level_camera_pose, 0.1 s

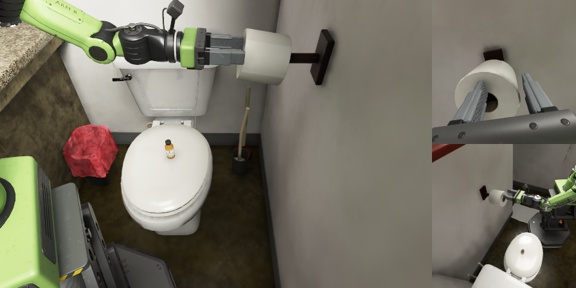R 47 289 569, 100 5 -2, -2 0 -100, 58. Camera 1276, 0 72 70, 100 1 0
R512572392600505498498500400058

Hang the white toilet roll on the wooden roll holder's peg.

R517572392600505498498500400058
